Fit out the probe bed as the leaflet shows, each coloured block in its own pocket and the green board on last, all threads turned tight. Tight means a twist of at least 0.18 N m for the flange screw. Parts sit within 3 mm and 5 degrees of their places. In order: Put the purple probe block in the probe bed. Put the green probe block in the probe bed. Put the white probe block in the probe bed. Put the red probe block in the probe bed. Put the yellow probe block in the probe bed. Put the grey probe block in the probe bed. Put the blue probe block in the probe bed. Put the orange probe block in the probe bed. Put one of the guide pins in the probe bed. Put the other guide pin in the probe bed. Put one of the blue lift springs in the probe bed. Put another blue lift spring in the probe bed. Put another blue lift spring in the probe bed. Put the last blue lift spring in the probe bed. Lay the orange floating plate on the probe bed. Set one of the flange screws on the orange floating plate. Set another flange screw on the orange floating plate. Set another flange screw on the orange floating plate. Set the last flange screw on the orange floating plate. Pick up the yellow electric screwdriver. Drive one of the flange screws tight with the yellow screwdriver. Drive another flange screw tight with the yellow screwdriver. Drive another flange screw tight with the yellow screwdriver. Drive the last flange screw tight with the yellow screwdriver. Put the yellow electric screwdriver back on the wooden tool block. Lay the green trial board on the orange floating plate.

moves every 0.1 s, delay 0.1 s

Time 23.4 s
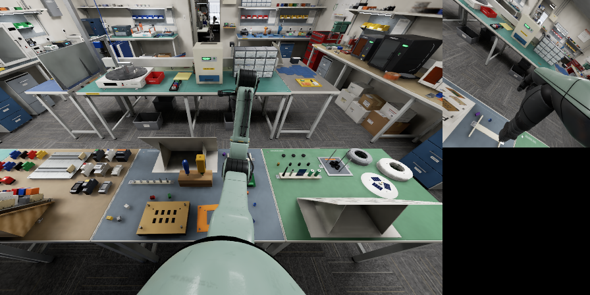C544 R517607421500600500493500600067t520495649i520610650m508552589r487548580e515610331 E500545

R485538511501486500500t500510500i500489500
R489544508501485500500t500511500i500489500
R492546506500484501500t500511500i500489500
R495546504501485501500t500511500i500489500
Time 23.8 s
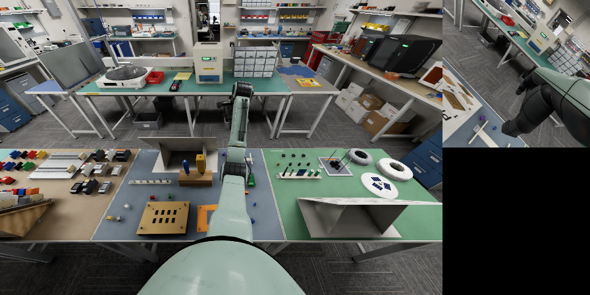C544 R510627426500600499468501595045t520510649i520595650m508552589r487548580e515616328 E500545

R497547503501485500500t500511500i500489500
R499546502501484500500t500511500i501489500
R499546501501485501500t500510500i501489500
R499547500500485501500t500510500i500495500
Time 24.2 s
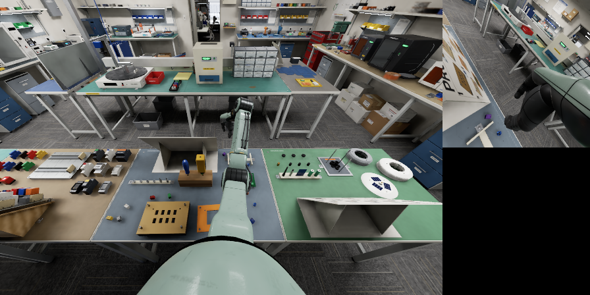C544 R509645427500600500448500586027t520521649i520583650m508552589r487548580e517620325 E500545

R500547500500485500500t500510500i500496500
R501545500501485500500t500503500i500499500
R501543500501485500500t500504499i501491499m500500499r500500499
R501537500501487500500t500501500i500499500m500500501r500500501
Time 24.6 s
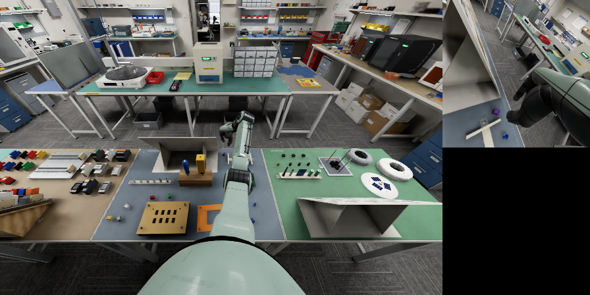C544 R509668427500600499428501569015t520530649i521577650m508552589r487549579e519617326 E500545

R500530500501490500500t500504500m500500501r500500501
R500521500501494500500t500504500
R500513500500497500500t500507498i501494498m500500499r500500498
R500507500500498500500t500501500i500501500m500500499r500500499
